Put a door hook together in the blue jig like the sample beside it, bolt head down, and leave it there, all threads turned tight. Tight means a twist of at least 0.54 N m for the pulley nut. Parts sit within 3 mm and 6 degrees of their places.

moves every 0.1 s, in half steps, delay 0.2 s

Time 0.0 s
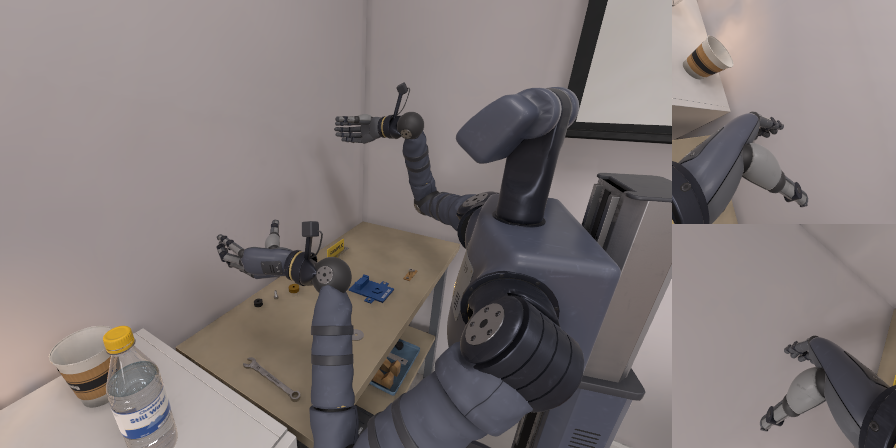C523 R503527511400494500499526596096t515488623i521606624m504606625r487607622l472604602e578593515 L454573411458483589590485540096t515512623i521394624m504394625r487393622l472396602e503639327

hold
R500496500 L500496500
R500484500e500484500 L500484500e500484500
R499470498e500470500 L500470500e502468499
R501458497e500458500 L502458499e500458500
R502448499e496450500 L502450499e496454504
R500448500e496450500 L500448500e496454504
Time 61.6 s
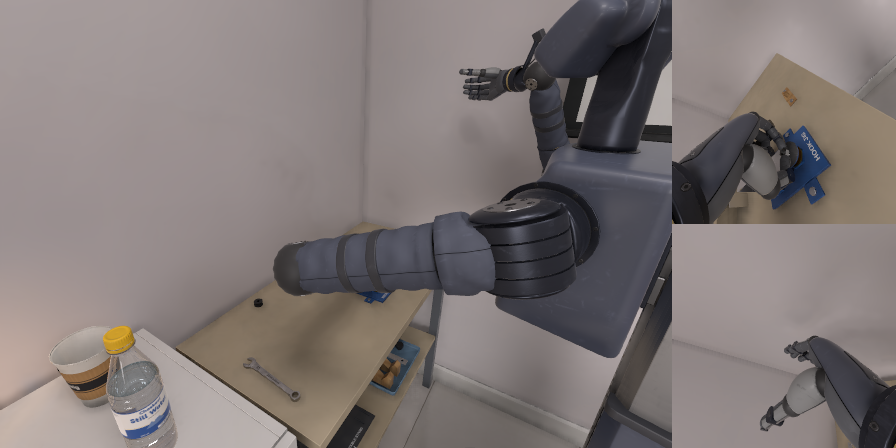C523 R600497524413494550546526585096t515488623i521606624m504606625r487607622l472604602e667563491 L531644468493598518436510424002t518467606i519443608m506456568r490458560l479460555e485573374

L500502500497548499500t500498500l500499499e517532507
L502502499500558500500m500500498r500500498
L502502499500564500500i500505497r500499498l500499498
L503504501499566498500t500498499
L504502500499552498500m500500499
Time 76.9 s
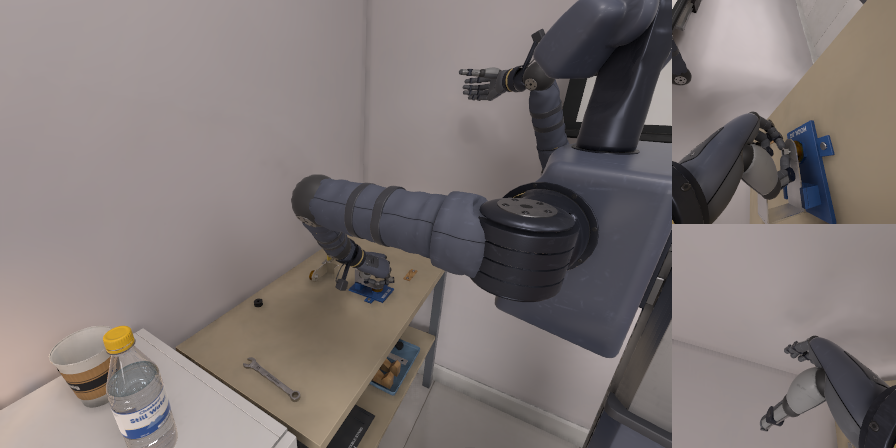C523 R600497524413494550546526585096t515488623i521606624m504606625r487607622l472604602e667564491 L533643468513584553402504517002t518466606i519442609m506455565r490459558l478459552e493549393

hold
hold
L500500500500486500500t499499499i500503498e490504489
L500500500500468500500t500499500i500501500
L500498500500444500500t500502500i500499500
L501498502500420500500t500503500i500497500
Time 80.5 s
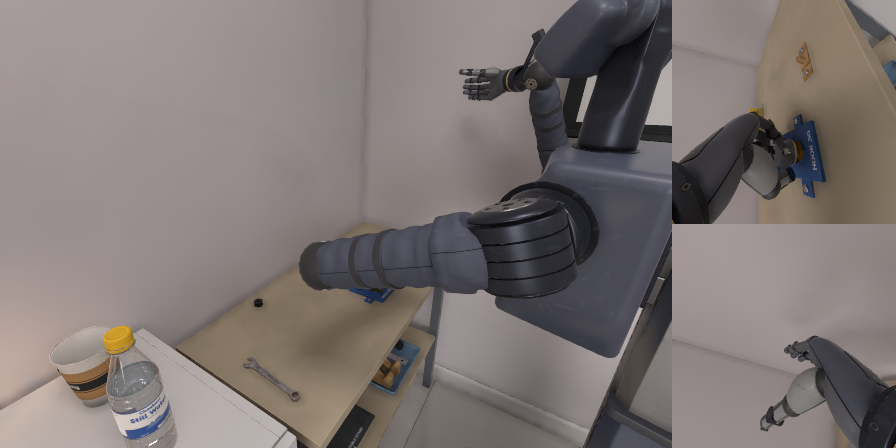C523 R600497524413494550546526585096t515488623i521606624m504606625r487607622l472604602e667564491 L530643467447584515477503403002t518466606i519442608m506456569r490460561l480461556e493576384

L503500501501592497500m500500497r499499498l500499499
L502500504501590497500
Re500500500 L499500503499590498500e530406563
L499498503499590498500r500498499l500499499
Re500502500 L500500500497580499500e531490543
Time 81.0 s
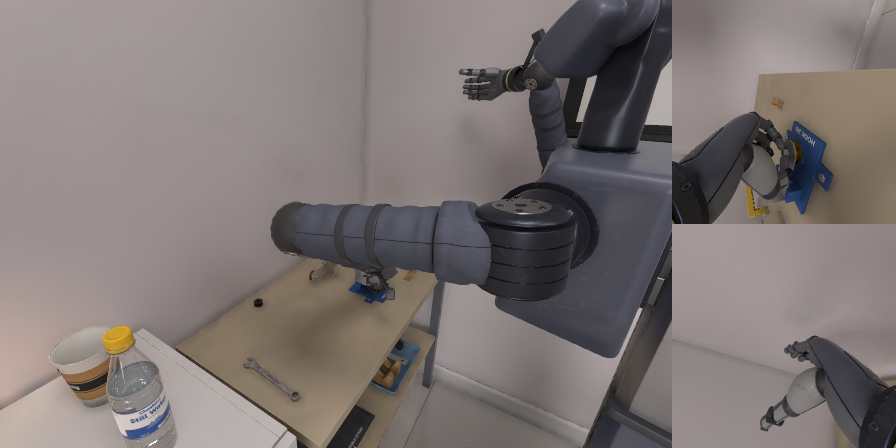C523 R600497524413494550546526585096t515488623i521606624m504606625r487607622l472604602e667564491 L532643468478583550411503455002t517466606i518442608m506456565r490460558l479460554e485554382

L500500500497562499500e522518525
L499500498498536501500
hold
hold
hold
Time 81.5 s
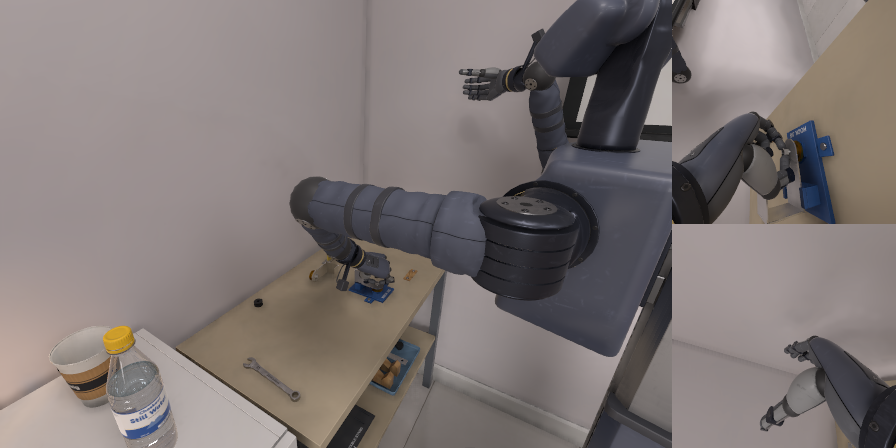C523 R600497524413494550546526585096t515488623i521606624m504606625r487607622l472604602e667563491 L532643468511584553401504515002t517466606i518442608m506456564r490458557l478459553e492549392

hold
L500500500500486500500i500502499e488506486
L500500500500470500500t500499500i500501500
L501500502500444500500t500502500i500499500
L501500502502420499500t500503501i499497500
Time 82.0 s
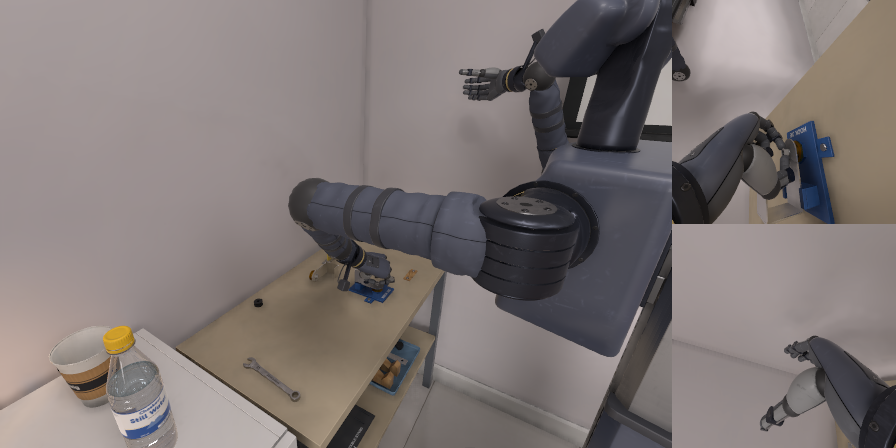C523 R600497524413494550546526585096t515488623i521606624m504606625r487607622l472604602e667564491 L533643468510584553401503513002t517466606i518442608m506456564r490458557l478459553e491550391

L500498500502408499500t500504501i499496500
L499500498500408500500t500504500i499496500
L499500498500408500500i500498500
L497500499500408500500t500500499i500498500m500500503r500500502l500500502e515560508
L497500499501408502500m500500506r500502503
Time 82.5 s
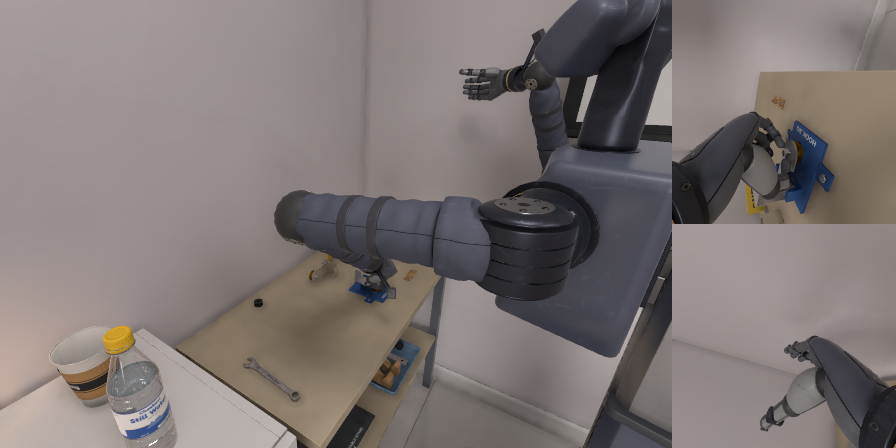C523 R600497524413494550546526585096t515488623i521606624m504606625r487607622l472604602e667564491 L531643468469584544421504439010t517472607i518437608m506456564r490458557l479459553e486553383

L500500500501406502500m500501507r500503504l501502503e547558544
L502500499501406502500m500500506r500502504l501502503
L501500502501408502500m500500504r500501503l501501503e569552557
L501502502500408500500r500500502l500500502
L502500499500410500500r500500502l500500502
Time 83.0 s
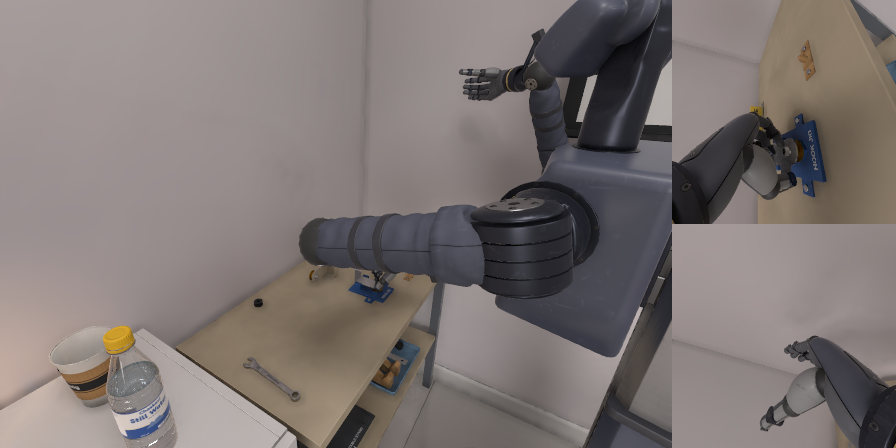C523 R600497524413494550546526585096t515488623i521606624m504606625r487607622l472604602e667563491 L529643466447584509488504401010t517471606i518436608m506457572r490461562l479461556e495569390

L504500498499432503500
L502500499499458503500r500499502e547534517
L500500500500478500500l500500501
hold
hold
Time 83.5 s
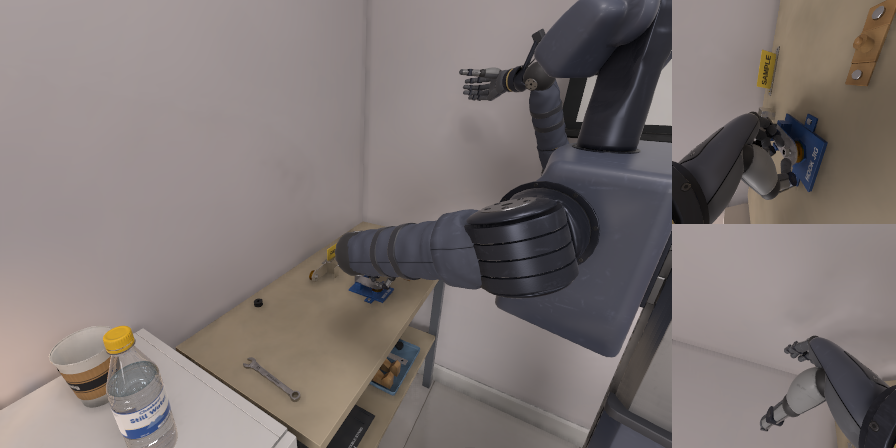C523 R600497525413494550546526585096t515488623i521606624m504606625r487607622l472604602e667563491 L530643465453584472555503416010t517471606i518436608m506457574r490460565l479461559e511580400

hold
Lt500496500i500504500e501508497
L500500500500502500500t500495500i500505500
Li500505500e501514493
L498500501500504500500i501505500
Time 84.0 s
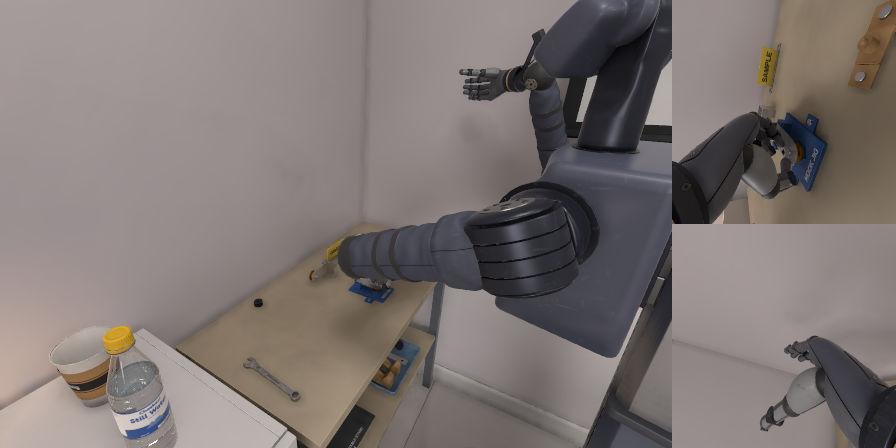C523 R600497524413494550546526585096t515488623i521606624m504606625r487607622l472604602e667564491 L530643465454584472556503417007t517469606i518438608m506457574r490460566l478461560e513582400

L500502500500508500500i501506500
L500500500500516500500t500501499i500502498
L500500500500540500500t501498498i501503497m500500497r500500497l501499498
L500500500500566500500
L499500498500582500500t501496499i501504499m500500497r500500497l501500497
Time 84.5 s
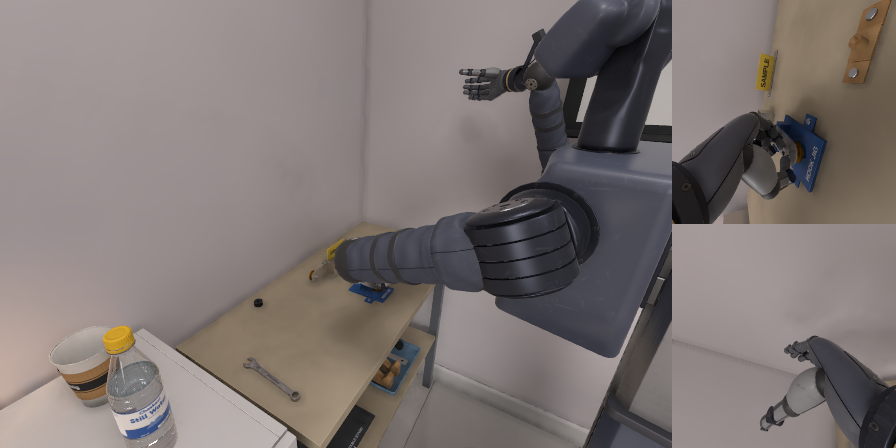C523 R600497524413494550546526585096t515488623i521606624m504606625r487607622l472604602e667564491 L530643465451584477547503412003t517468606i518442608m506457574r490460566l479461560e511583398

L500500500500590500500t500497499m500500497r500500497l500500498
L500500500500592500500m500500497r500500497l500500498e429448444
L500500500499594498500i500504498m500500497r500500497l500500498
L502500499499594498500e447434457
L502502499501594497500m500500497r500499498l500499498
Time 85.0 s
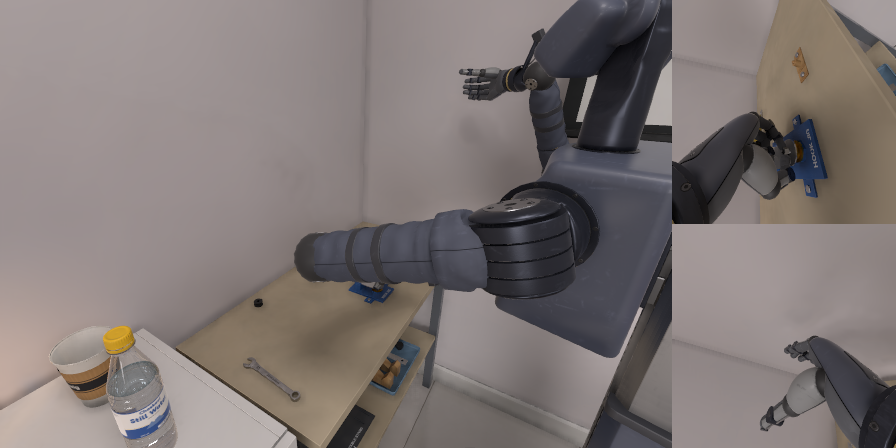C523 R600497524413494549546526585096t515488623i521606624m504606625r487607622l472604602e667564491 L530643467448583519469503405002t518466606i519442608m506456568r490460561l479460556e493574385

L503502501501594497500
L501500502499594498500
L501498502499594498500t500498499m500499499r499499499l500499499e527420554
L501498502499592498500
L502500499497578499500e530496541
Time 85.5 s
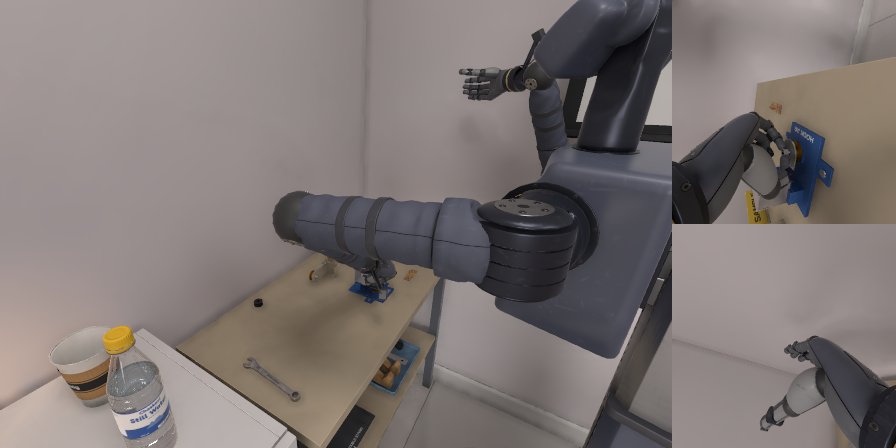C523 R600497524413494550546526585096t515488623i521606624m504606625r487607622l472604602e667564491 L531643468483583553407503464002t518466606i518442608m506456565r490459559l479459553e486553383

L502500499497560499500e521520523
L501500497497532499500
L500500500500510500500
L502500499500502500500
hold
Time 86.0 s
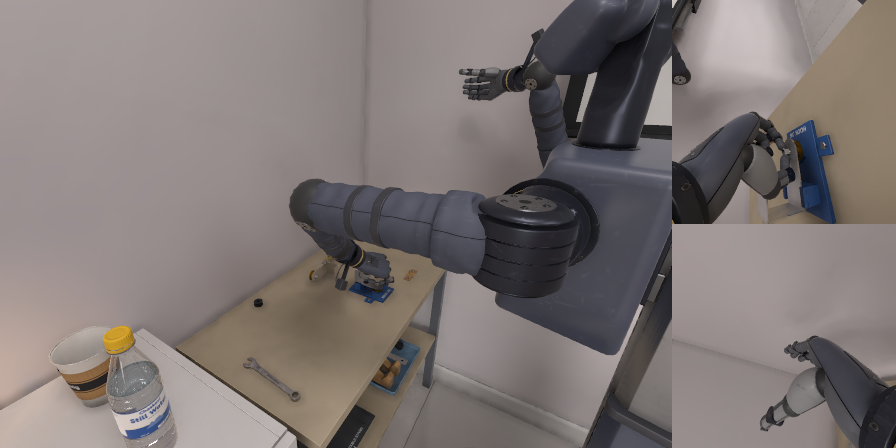C523 R600497524413494550546526585096t515488623i521606624m504606625r487607622l472604602e668563491 L532643468512584553402504517002t518466606i518442608m506455564r490458558l478459553e492550391

hold
L500500500500486500500i501503498e489504488
L500500500500468500500t500499500i500501500
L501500502500442500500t500501500i500499500
L501500502502420499500t500503500i499498500
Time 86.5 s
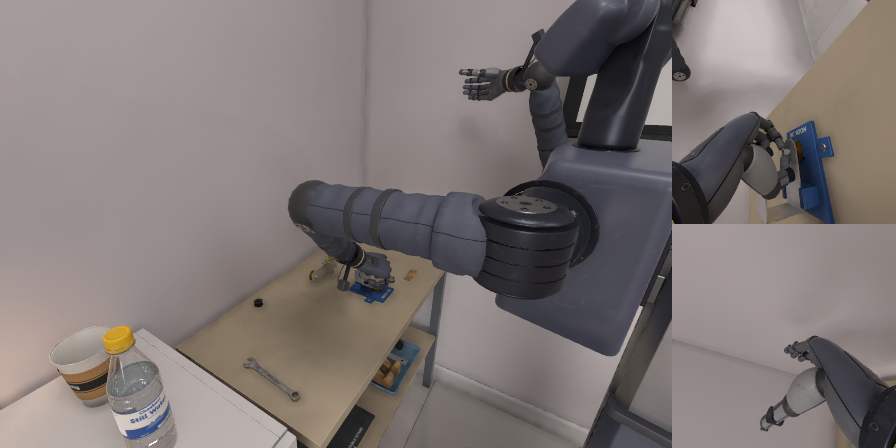C523 R600497524413494550546526585096t515488623i521606624m504606625r487607622l472604602e667563491 L532643468509584553401504510002t518466606i519442608m506455564r490458558l478459553e491551390

L500500500502410499500t500504500i499497500
L500500500500408500500t500504500i499496500
L497500499501408502500t500503500i500495500m500501504r500500502l500502502
L497500499501408502500m500500506l500502503e513552509
L499500498500406500500t500499500m500500506r500501506l500501502
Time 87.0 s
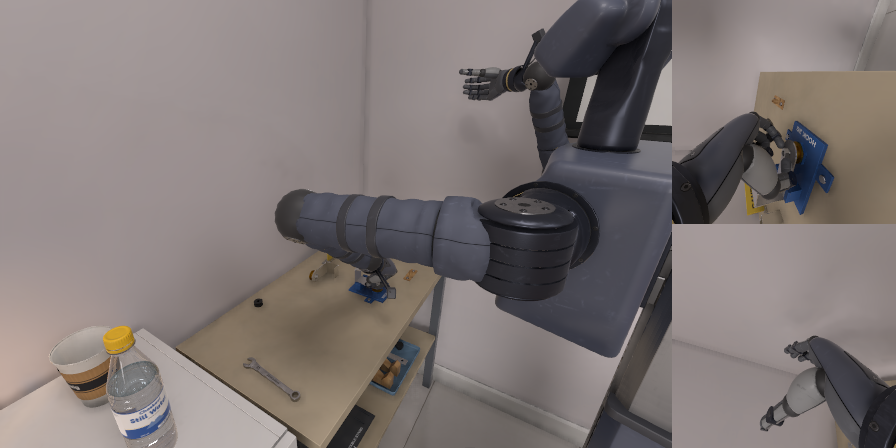C523 R600497524413494550546526585096t515488623i521606624m504606625r487607622l472604602e667563491 L531643468469584544421504438010t518471606i518438608m506455564r490458558l478459553e486553383

L500498500501406502500i500500499m500500505l501500502e547558544
L500500500501408502500m500501504r500501505
L501500502501408502500r500500502l501500502e569550557
L500500500499406503500r500500502
L500500500499410503500r500500501l500500502
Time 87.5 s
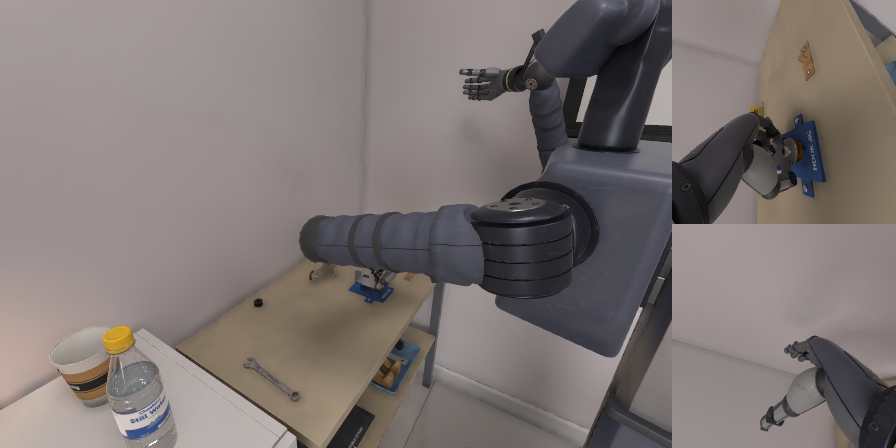C523 R600497524413494550546526585096t515488623i521606624m504606625r487607622l472604602e667563491 L529643466447584505496504400010t518471606i518436607m506457573r490460565l479460557e495568391

L502500499500432500500
L502500499500458500500e540534513
L500500500501480502500l500500501
hold
L501500502500500500500
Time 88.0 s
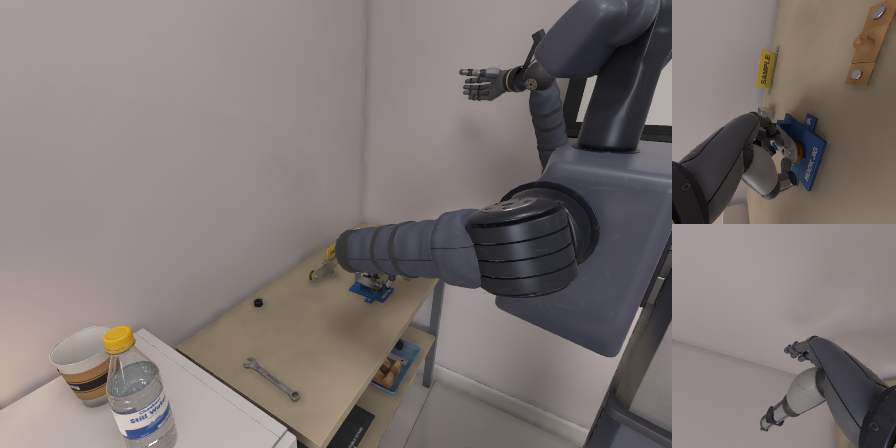C523 R600497524413494550546526585096t515488623i521606624m504606625r487607622l472604602e667563491 L530643465453584472555503417009t518470606i518436607m506457574r490460566l478460559e511579401

hold
Lt500496500i500504500
Lt500495500e500508496
Li501505500
L499500498500502500500i501505500e500514491
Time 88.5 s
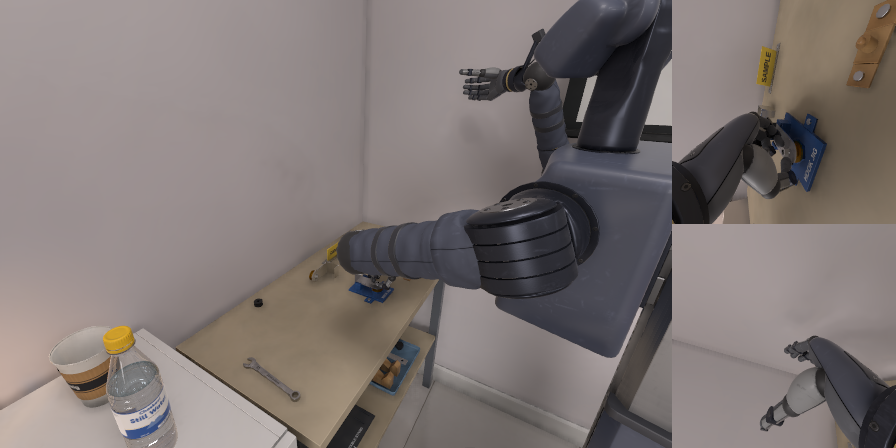C523 R600497524413494550546526585096t515488623i521606624m504606625r487607622l472604602e667563491 L530643465453584472556503417006t518468606i518438608m506457574r490460566l478460559e512580401

L497500499500504500500t500503500i501505500e499516489
L499500498500508500500t500502499i500501499
L500500500500516500500t500498498i500501498m500500498r500500498l501500498
L500500500500540500500i500502498m500500497r500500497
L500500500500564500500t500497499i500503499m500500497r500500497l501500497
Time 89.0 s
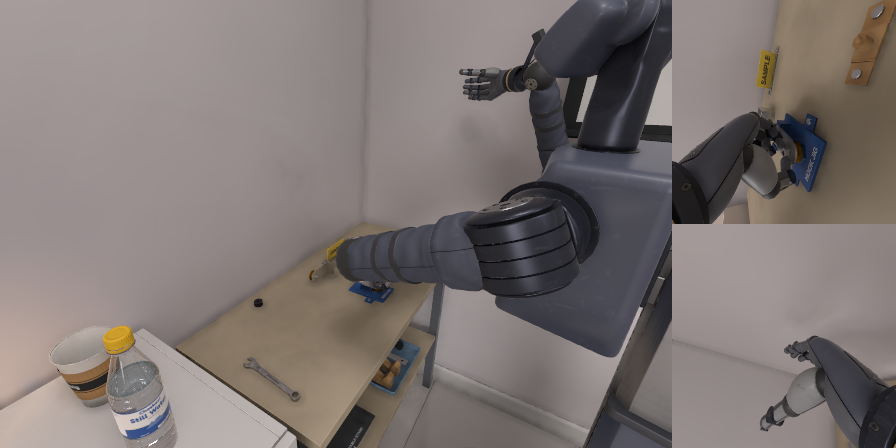C523 R600497524413494550546526585096t515488623i521606624m504606625r487607622l472604602e667563491 L530643465452584474552503414004t518468606i519442608m506457574r490460566l478460559e512583399

L500500500500582500500t500498500i500504499m500500497r500500497e429462457
L500500500500590500500t500498500m500500497r500500497l500500498
L500500500499592498500t500497499i501504498m500500497r500500497l500500498e426446443
L500500500499594498500m500500497r500500497l500499498
L501500502501594497500e449436456
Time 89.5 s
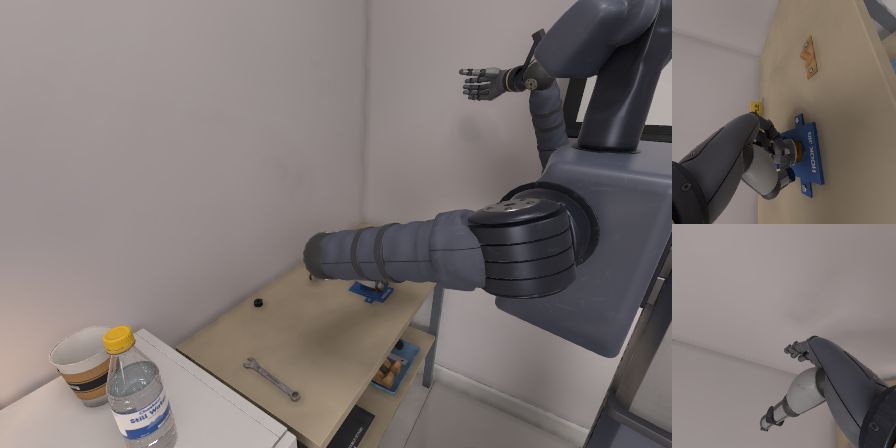C523 R600497524413494550546526585096t515488623i521606624m504606625r487607622l472604602e667564491 L530643466446584510486503401002t518466606i518442608m507457568r490460561l479460555e497575389

L503500501501594497500m500499498r500499498l500499498
L502500499499594498500
L501498502499594498500
L501498502499594498500m500500499r500499499e524432546
L501498502499592498500
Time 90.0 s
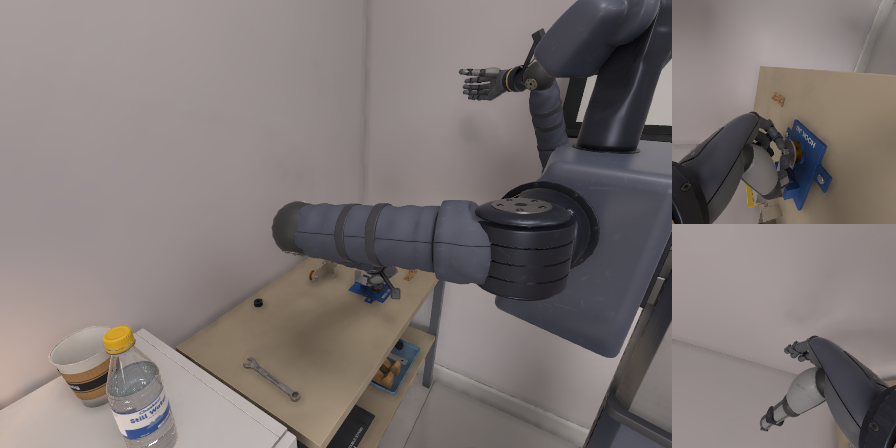C523 R600497524413494550546526585096t515488623i521606624m504606625r487607622l472604602e667563491 L531643468474584548414503448002t518466606i519442607m507456565r490459558l478459552e485557381

L502500499497578499500
L502498499499560498500e521516523
L501500497499532498500
L501502497498510501500
L502500499t499499499i500503499m500500501
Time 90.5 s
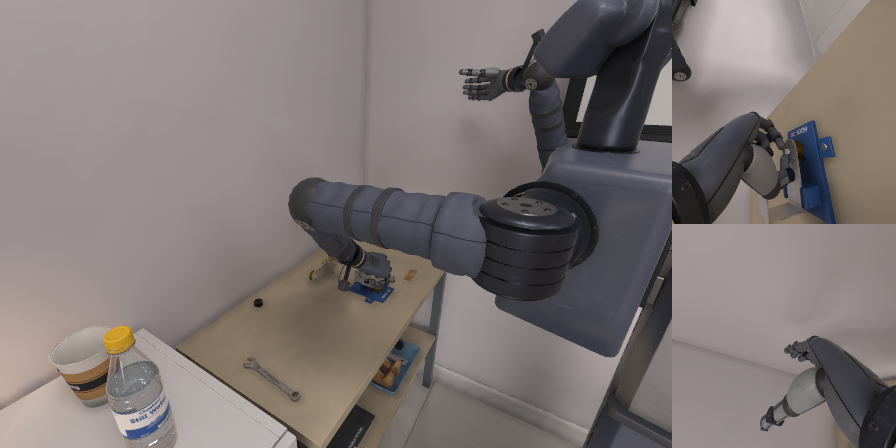C523 R600497525413494550546526585096t515488623i521606624m504606625r487607622l472604602e667563491 L533643468512584554401504516002t518466606i519442607m507456564r490458558l478459552e491550391

Lt500499499r500500501l501500501
Lm500500502
hold
L500500500500492500500t500499500i501502499m500500501
L500500500500480500500t499500500i500501500m500500499r500500499l500500499e484506477
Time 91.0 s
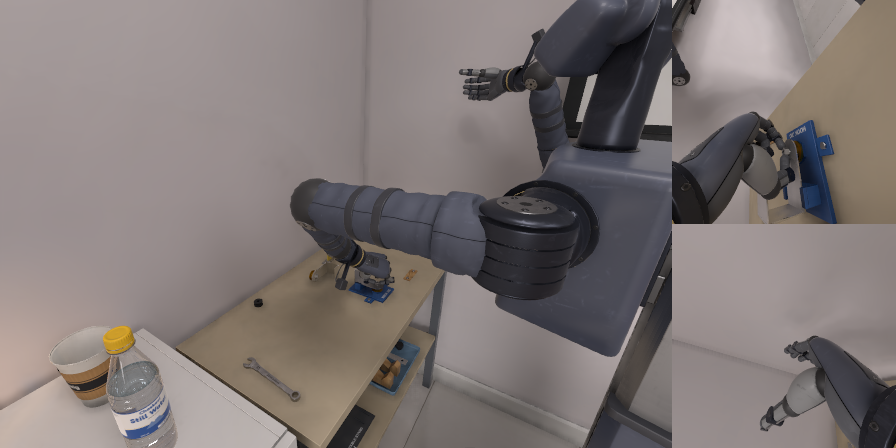C523 R600497524413494550546526585096t515488623i521606624m504606625r487607622l472604602e668563491 L533643468512584553402503517002t518466606i518442608m507456566r490459559l479459553e492550392

L500500500502458499500t500502500i500498500
L501500502502430499500t500503501i499497500
L501498502500414500500t500504501i499496500
L500498500500408500500t500504501i499496500
L498500501500406500500t500502499i500498500e496538488
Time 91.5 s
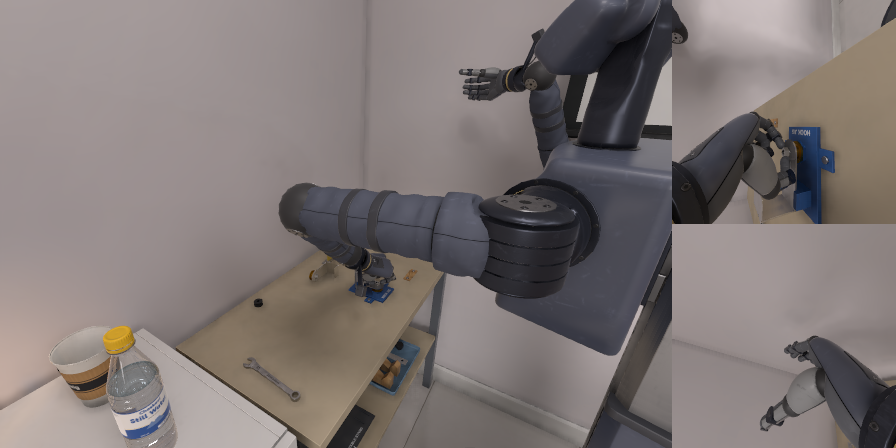C523 R600497524413494550546526585096t515488623i521606624m504606625r487607622l472604602e668563491 L532643468491584554403504477006t517469607i518440608m507456565r490459558l479459552e488551386

L496500497500406500500i500498500m500500501r500500501l500500501
L496500496501408502500t500499499e521554519
L499500498501408502500m500501505r500500502l500500503
L501500502501408502500m500500506l500500503
L501500502501408502500m500500506r500500502l501502505
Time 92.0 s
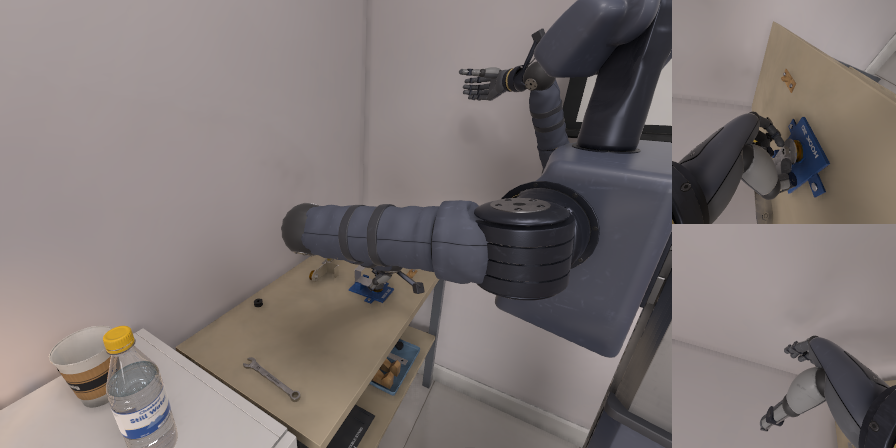C523 R600497524413494550547526585096t515488623i521606624m504606625r487607622l472604602e667563491 L530643467453584527455504411010t517471606i518436608m507456566r490459559l478459553e488560385

L500500500501406502500r500500502l501502503
L499500498498406501500m500500502l501501503
L502500499498420501500r500500502l500500502
L504500500499446503500e556538523
L502502499501470502500r499500502
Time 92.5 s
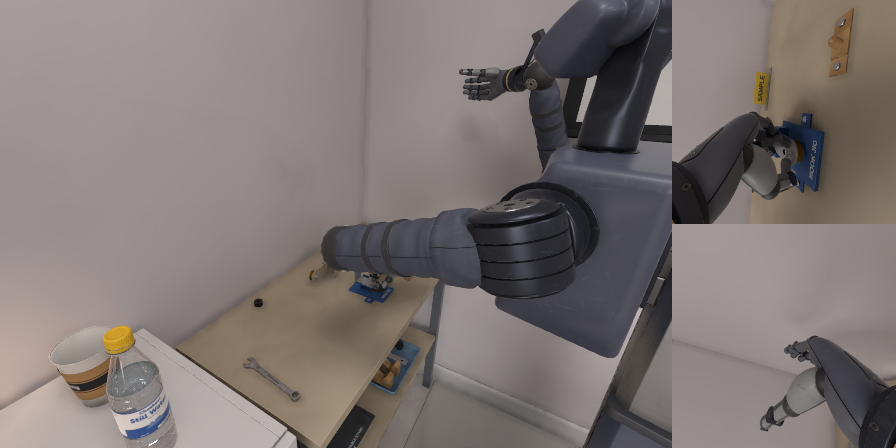C523 R600497524413494550547526585096t515488623i521606624m504606625r487607622l472604602e667563491 L529643465449584482538503408010t517471606i518436608m507457573r490459562l479461559e505576397

L499502498500488500500r499500502
Lr500500502
hold
Lr500501501
Lt500495501i500505500r500501501e504510498
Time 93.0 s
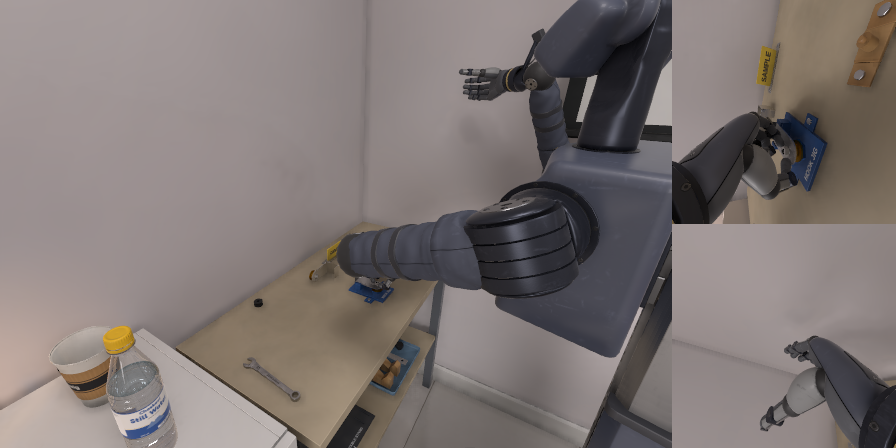C523 R600497524413494550546526585096t515488623i521606624m504606625r487607622l472604602e667563491 L530643464454584472556503417010t517471606i518436608m507457574r490459565l479461560e512581400

hold
Lt500496500i501505500e501514493
L500498500500502500500i501505500
L500500500500506500500t500503499i500501499e495508491
L500500500500510500500t500501499i500502498r500500499l500500499e490504489
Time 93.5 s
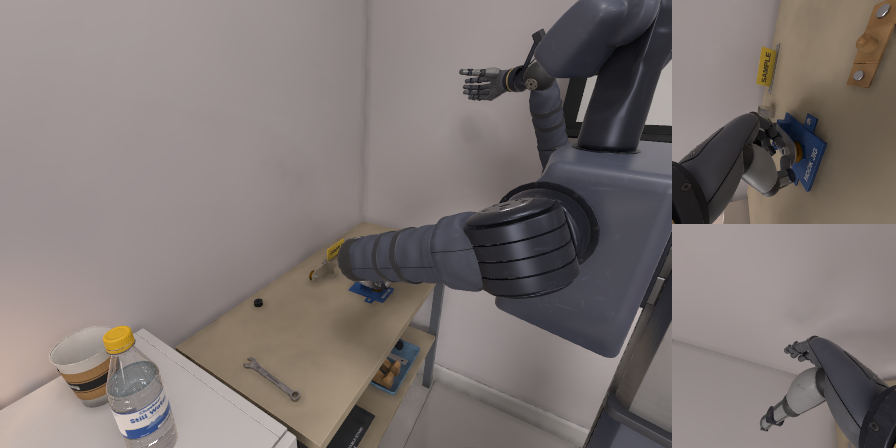C523 R600497524413494550546526585096t515488623i521606624m504606625r487607622l472604602e667563491 L530643465453584472556503417003t517467607i518440608m507457574r490460566l479461560e513583399

L499500498500528500500t500498498i500503498m500500497r500500497l501500497
L500500500500554500500
L500500500500574500500t501497499i501504499m500500497r500500497l501500497
L500500500502586499500i501505498m500500497r500500497e423456449
L500500500502590499500t500497500m500500497r500500497l500500498
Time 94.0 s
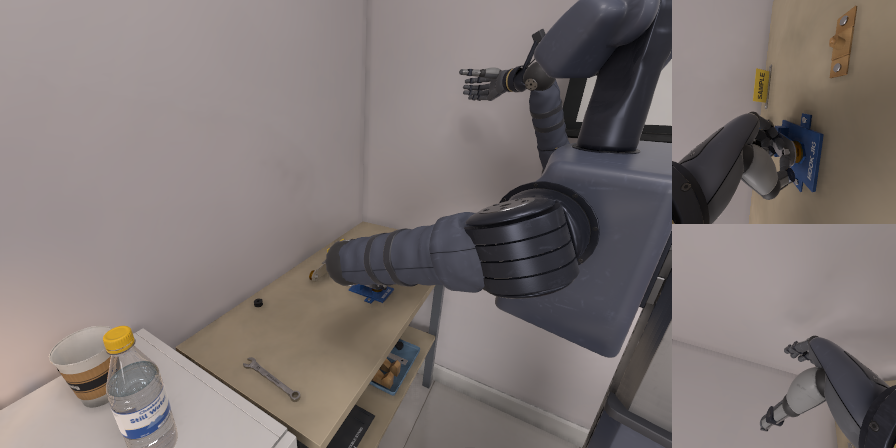C523 R600497524413494550546526585096t515488623i521606624m504606625r487607622l472604602e667563491 L530643466447584487528503404002t518466605i518442608m507456571r490460563l479461557e507582395

L500500500499592498500m500500497r500500497l500500498
L502500499499594498500t499497499m500500497l500499498e442440451
L502500499499594498500
L500500500499594498500m500499498r500499499l500499499
L501500502499594498500
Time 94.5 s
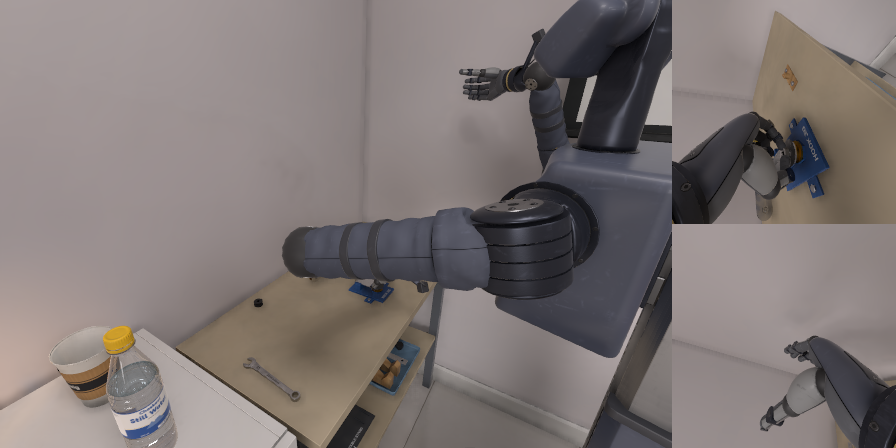C523 R600497524413494550546526585096t515488623i521606624m504606625r487607622l472604602e667563491 L530643467455584532445503416002t517466606i519443608m507456566r490460559l479460554e488569381

L501500502501592497500
Re500502500 L501498502501592497500r499499499l500499499e530438554
L501498502499584498500e531476543
L500500500497570499500e524510530
L499500498498546501500
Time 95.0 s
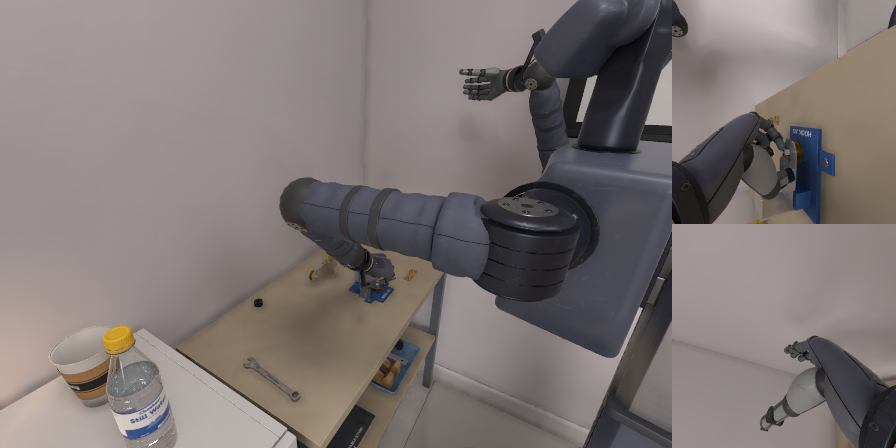C523 R600497524413494550546526585096t515488623i521606624m504606625r487607622l472604602e667563491 L532643468496583555401504488002t517466606i519443608m507455565r490459558l478459552e488548387

L499500498498520501500
Lt501498499i501504498r500499500
hold
Lm500500501l501501501
L502500499500492500500t500499499i500502499e492506488
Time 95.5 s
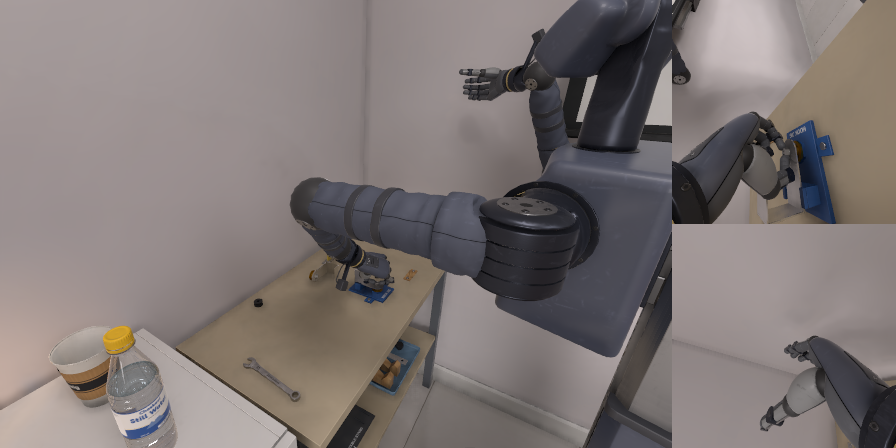C523 R600497524413494550546526585096t515488623i521606624m504606625r487607622l472604602e667563491 L533643468512584553401503516002t518466606i519443608m507455565r490458558l478458552e492550392

L502500499500480500500t499500500i499500500m500500499l500499500e483512480
L500500500500458500500t500502500i500498500m500500499r500501500l500499499
L501500502500428500500t500503501i500497500
L501498502502408499500t500504501i500496500
L499498498502402499500t500504500
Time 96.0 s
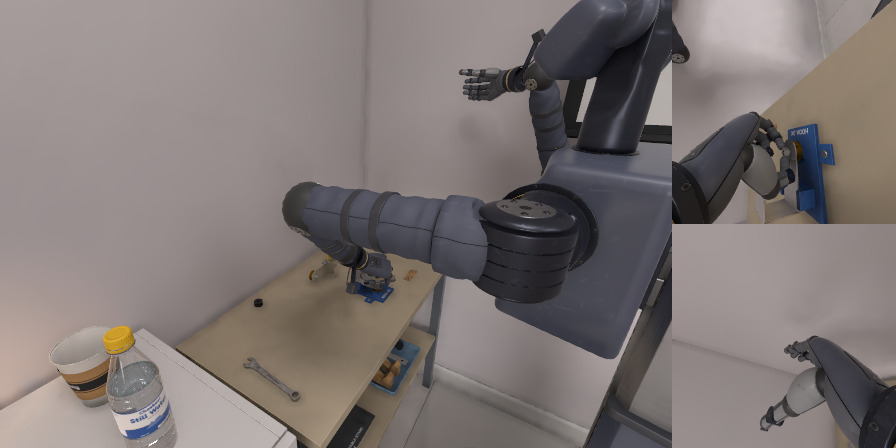C523 R600497524413494550546526585096t515488623i521606624m504606625r487607622l472604602e667564491 L532643468498584554400503492005t517468606i518441608m507455565r490458558l478458552e489551388

L499500498500400500500t500503499i500498500
L497502499500400500500t500501499i500497500m500500501r500500501l500501501
L497502499501400502500t500499500i499498500m500501505r500500503l500502504
L499500498501396502500m500501507r500500504l500500503e552568545
L502500499500390500500r500500504l500500503e572562562
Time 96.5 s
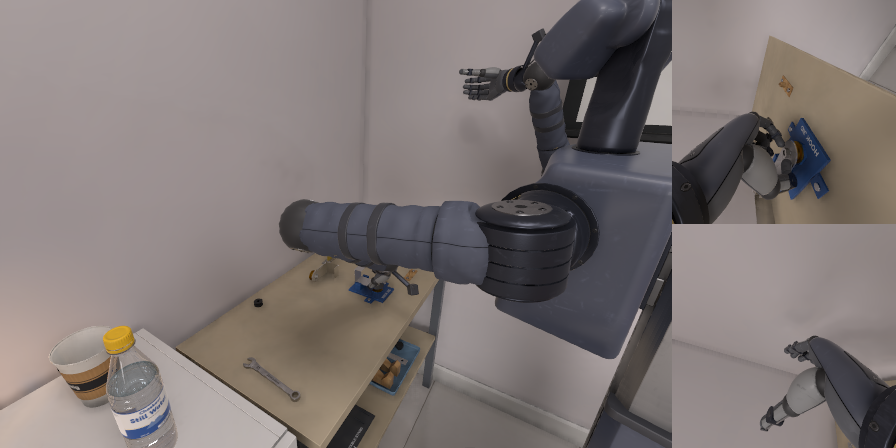C523 R600497524413494550546526585096t515488623i521606624m504606625r487607622l472604602e667564491 L530643468456584532446504416011t517472606i518436608m507456565r490459558l478459553e487558384

L502500499499390503500m499500504r500499503l500500502
L502502499499398503500m499500503r500500502
L502500499498422501500m500500502r500500502l501500502
L501500497498450501500e549540518
L501500497501474502500
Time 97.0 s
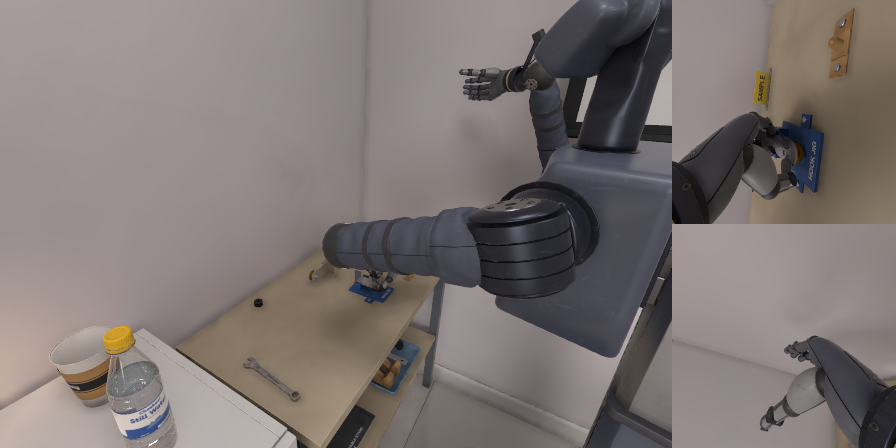C523 R600497525413494550547526584096t515488623i521606624m504606625r487607622l472604602e667563491 L530643465449584482539503408010t517471607i517435608m506457573r490459564l478460557e505575398

Lr500501501l500501501
hold
Lr500501501
Lt500497500i500503500
Lt500495500i501505500
Li501505500e502512495
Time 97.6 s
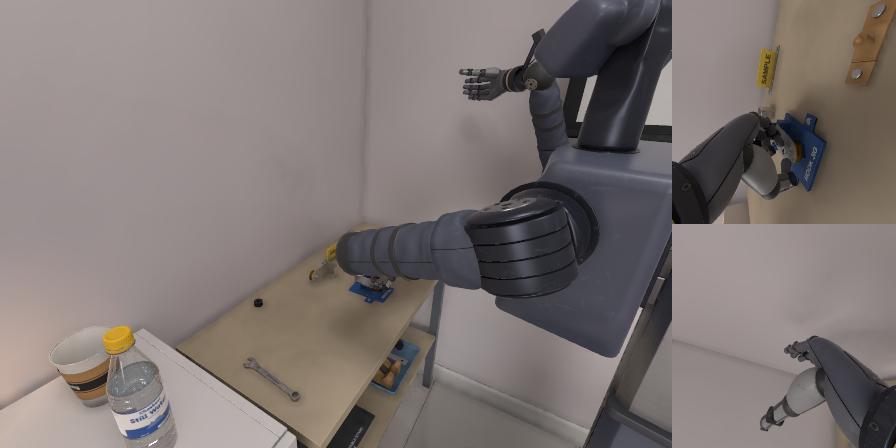C523 R600497524413494550546526585096t515488623i521606624m504606625r487607622l472604602e667563491 L530643465452584473554504416010t517471607i517435608m506457574r490460566l478461559e512580400

L500500500500502500500t500497500i501505500
L499502498500504500500i500505500e498514492
L500500500500508500500t500502499i500501499e495510491
L500500500500512500500t500499498i500503498m500500499r500500498l501500499
L500500500500534500500i501503497m500500497r500500497l501500497
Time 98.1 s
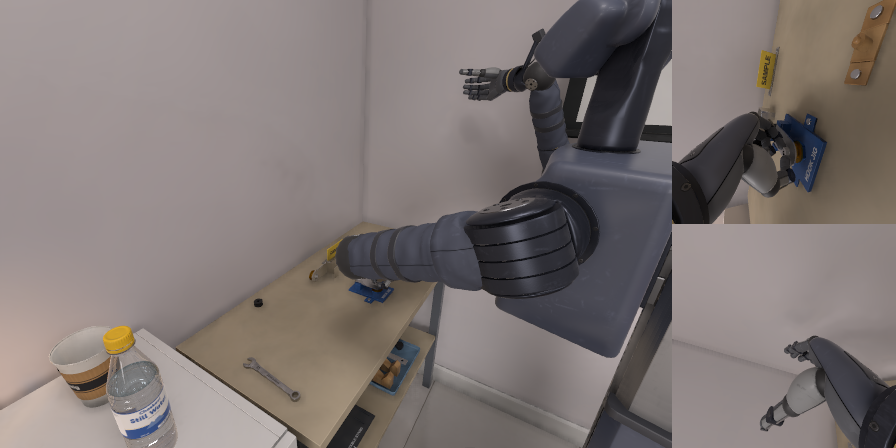C523 R600497524413494550546526585096t515488623i521606624m504606625r487607622l472604602e667563491 L530643465452584474553504415003t517467607i519441609m506457574r490460566l478461559e512582399

L500500500500560500500t501496499i501504498r500500497
L500500500500586500500m500500497r500500497l501500498e422458452
L500500500499604498500t500497499m500500497r500500497l501499498
L500500500499608498500i500504499m500500497r500500497l500500498
L500500500499604498500m500500497r500500497l500500498
